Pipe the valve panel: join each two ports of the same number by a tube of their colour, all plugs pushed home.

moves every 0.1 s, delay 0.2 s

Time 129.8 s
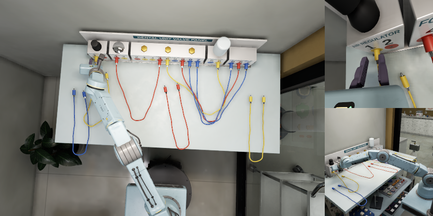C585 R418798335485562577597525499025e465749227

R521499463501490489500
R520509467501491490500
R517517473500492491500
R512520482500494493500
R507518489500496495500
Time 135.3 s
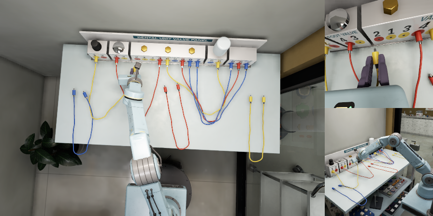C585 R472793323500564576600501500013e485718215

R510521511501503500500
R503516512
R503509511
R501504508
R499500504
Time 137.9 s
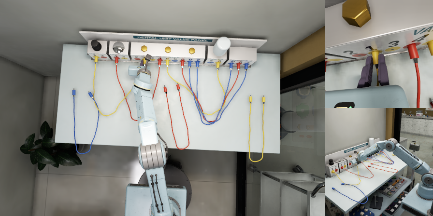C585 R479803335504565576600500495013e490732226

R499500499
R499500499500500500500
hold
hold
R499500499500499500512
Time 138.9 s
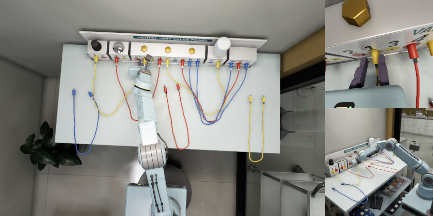C585 R479803335504565576600499496025e490731225

R499498498
R499495497
R500488494
R502482489500498500500
R508483481500497500500
R515487475500496501500
R520494468500495501500
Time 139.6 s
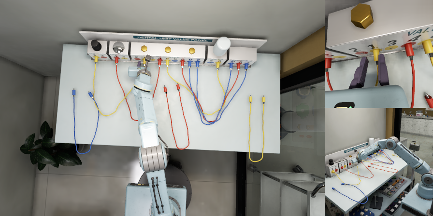C585 R479799333503565576600499497025e491727222

R527500464500494500500
R529504462499493500500
R530505462500494500500
R531508463500494500500
R527509466500494500500
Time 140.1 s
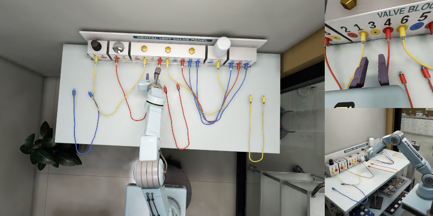C585 R492796313493565576600500509025e487712209

R525511471500495500500
R520513476500496500500
R514512483500497500500
R510509489500498500500
R504506494
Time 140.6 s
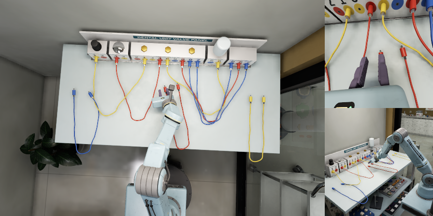C585 R506801297486564575598500518025e491709206

R501503498
hold
hold
R500504504
R499509508
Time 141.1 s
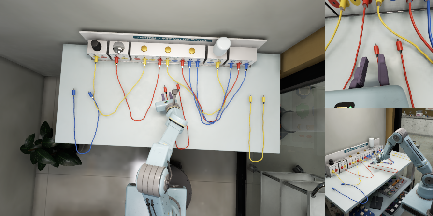C585 R507803295485564575598500519025e491710207

R498515513
R497518515500499500500
R497518512
R498516508e500512512
R499511504
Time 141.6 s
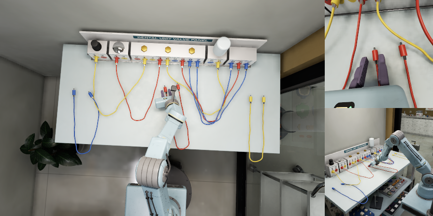C585 R506811301484565575598500520025e490717214

R500507501
R499503500
R498502500
hold
hold
R498502500500500500475
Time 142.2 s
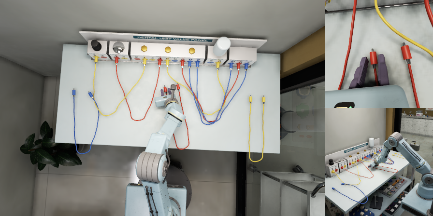C585 R506814302485564575598500520025e490719216

hold
hold
R498502500499499500500
hold
hold
hold
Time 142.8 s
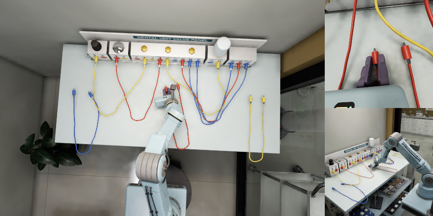C585 R506814302485564575598500520014e490719216

hold
R498498500
R497493500
R495482501500501498500
R492471503501502497500
R486464504501502494500
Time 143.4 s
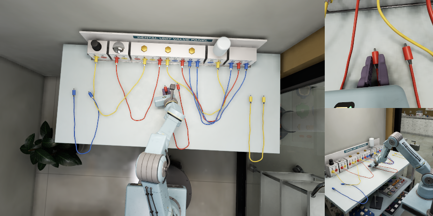C585 R505813302484565575598500520014e490718215

R482462506501503491500
R475463508502503489500
R469467510502503488500
R463472512502504487500
R459476513502504487500
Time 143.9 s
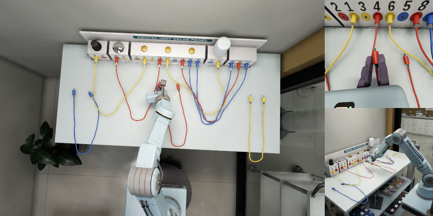C585 R497795305496564577598486516014e483709204

R456484513502503489500
R455490514501503491500
R452496515500503494500
R451499515500504498500
R449500515500504501500
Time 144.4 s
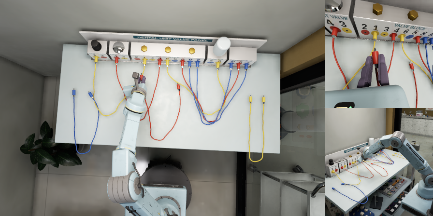C585 R474783312515560578593465509014e466712200

R448502514500503504500
R450506514500503508500
R452511514500503510500e496523519
R455519513500503512500e498526521
R461526513501503513500e495529520
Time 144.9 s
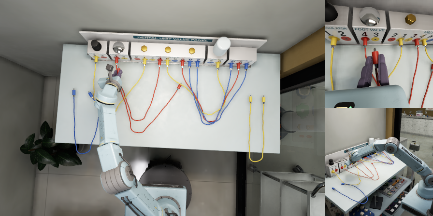C585 R446784319518561577595469503014e459723207

R468531513501502513500e494531519
R477531513501502512500e498528517
R488526513500501510500
R496519514500501507500
R499511511501500505500
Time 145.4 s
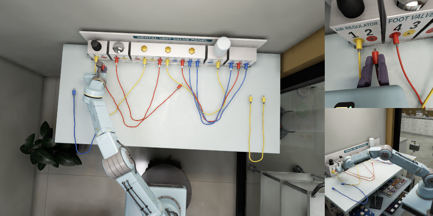C585 R427798326507564577600492497014e457738218

R500505508
R500501505
R500501503
R500500501
hold
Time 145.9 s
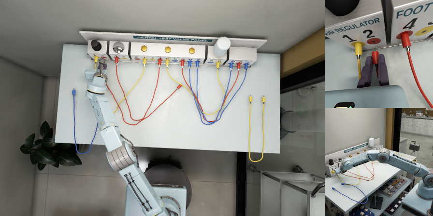C585 R426804332503564577600500496014e459746223

hold
hold
R500499502
R500499503
R501499504500501500500
R501498505
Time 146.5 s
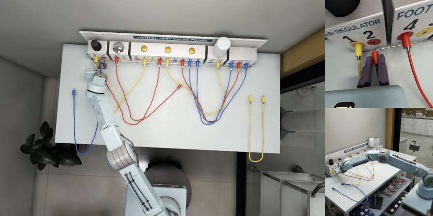C585 R426804332503564577600500496014e459746223

R501499506
R501500506
R500499506501500500500
R501499507e505508506
R502500507e506509506
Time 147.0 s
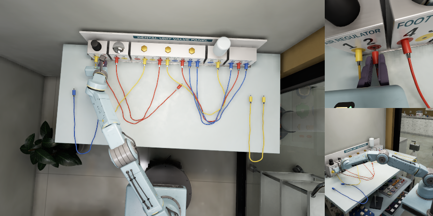C585 R426803335504564577600500496014e460750225

R503500509
R504500511502501500500
R504499512
R504499513
R504499513
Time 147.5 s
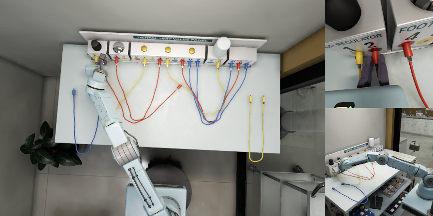C585 R426803337503564577600500496014e461753227

R504499511503501500500
hold
R503499507502501500500
R502499505501500500500
R501499502
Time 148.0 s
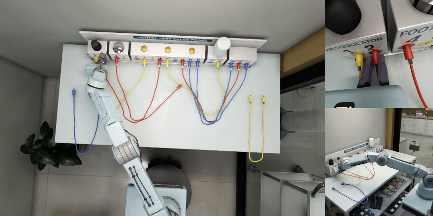C585 R426803338504564577600500496014e461754228

R500499500500500500500
R500499499
hold
hold
R500499499500500500511
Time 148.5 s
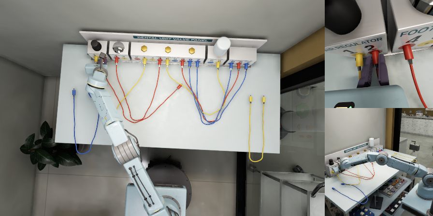C585 R426803338503564577600500496014e462753228

hold
hold
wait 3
R499498499
R500494498
R502487494500501501500
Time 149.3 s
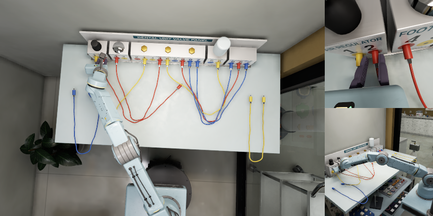C585 R426803337503564577600499496025e462753227

R506482490500503501500
R515482485500505500500
R525487482500507500500
R536492481500509500500
R545498481500510500500
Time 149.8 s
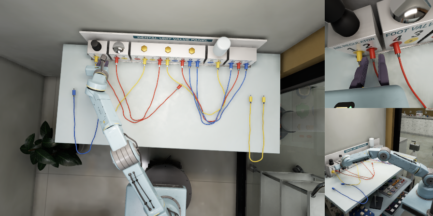C585 R431796332507564577600500491025e462744224

R550502481499511500500
R550502480499511500500
R551503481500511500500
R551503481500511500500
R549503481499511500500
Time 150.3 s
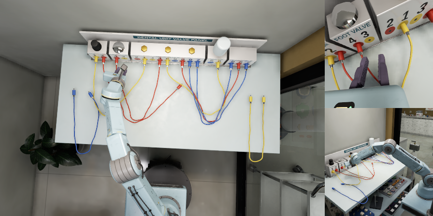C585 R456795322521564574596501472025e466727214

R549503480499511500500e501488490
R549503480500510500500
R549502481500510500500
R550502481499511500500
R551503480499511500500
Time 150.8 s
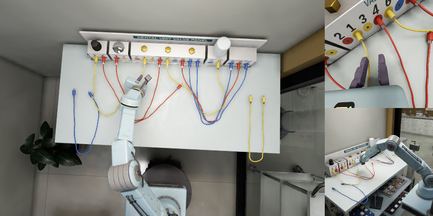C585 R483797311535564568589501454025e467719208

R547505481500510500500
R543507482500510500500
R539510484500509499500
R533511487500507499500
R523511491500505500500
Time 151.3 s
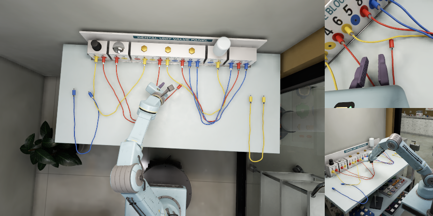C585 R509799301548564560578501437025e469717207

R515509494500504500500
R508507496
R502503499
R500501500
hold
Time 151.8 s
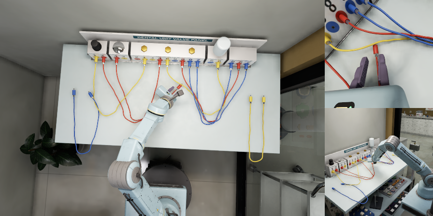C585 R519804297552564556573501432025e466721209

hold
hold
R501498502500500500481
R502497505
R503495507499501500500
R504494509
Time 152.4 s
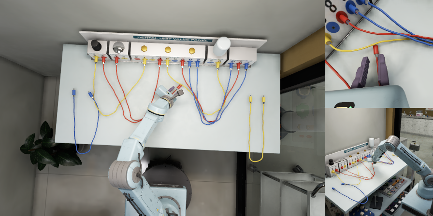C585 R519804298552564556573501432018e467721209

R505494510
R504497509500501500500
R503506507
R503515504
R502519503
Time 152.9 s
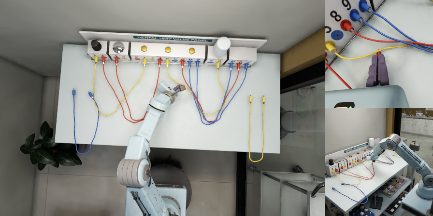C585 R521802303553564555572500430002e474719211

R502518502500500500524
R503512502
R503506501
R503502501
R502501501
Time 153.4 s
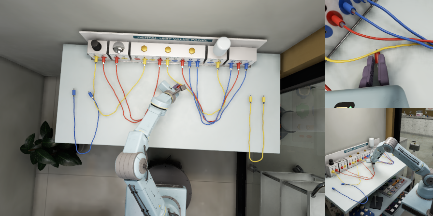C585 R522810304553565555572500430018e471726216

hold
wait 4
R501501499
R501504499
R501507499
R500508500
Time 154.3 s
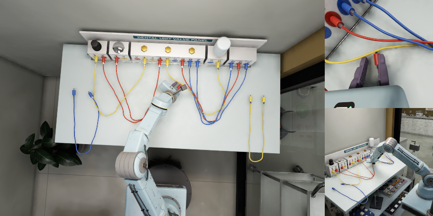C585 R523810304553565555572500430026e471727217

R500507500
R500505499
R500503500
R499501501
hold
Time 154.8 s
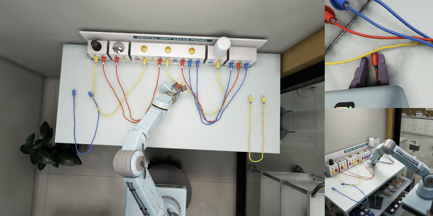C585 R524814304553565555572500430026e469730218

hold
R499501501500499500475
hold
hold
hold
hold
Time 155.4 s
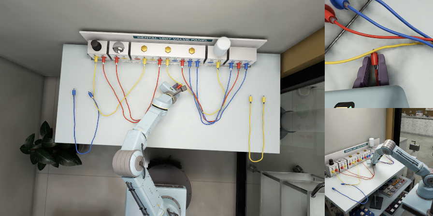C585 R524814304553564555572499431015e468730218

hold
hold
hold
R498500499
R496499496
R493497493
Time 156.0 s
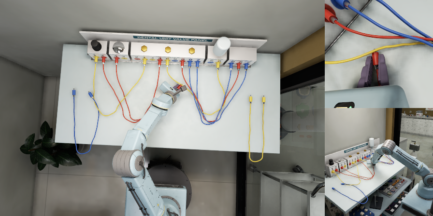C585 R523814304553564555572500431014e468730218

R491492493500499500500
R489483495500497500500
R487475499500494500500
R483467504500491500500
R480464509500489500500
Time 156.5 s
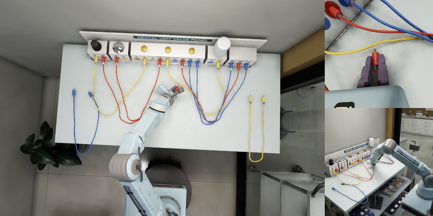C585 R519810301552564556574500432014e466726214

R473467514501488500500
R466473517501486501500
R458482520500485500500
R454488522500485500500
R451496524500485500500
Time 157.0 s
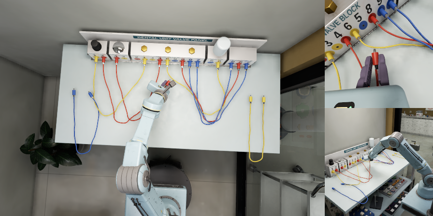C585 R506793307539564566586500449015e475714206

R452501524501485500500
R454506522501485500500
R456512521500486500500
R465519521500487501500
R477524518500488501500
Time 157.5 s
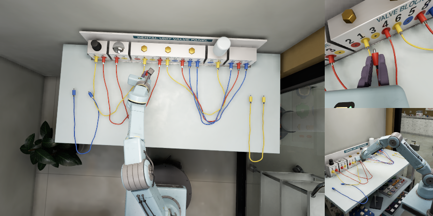C585 R480791319519564575597500475013e478717210

R487523516501491500500
R495518514501494500500
R499511511
R502504509
R500501505
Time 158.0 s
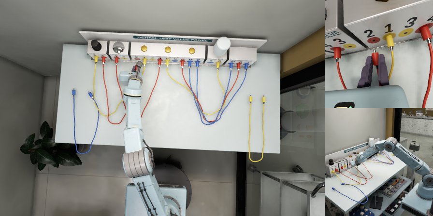C585 R468802328504563577600500494013e477727219

R500500503
hold
hold
hold
R500501500497500500500
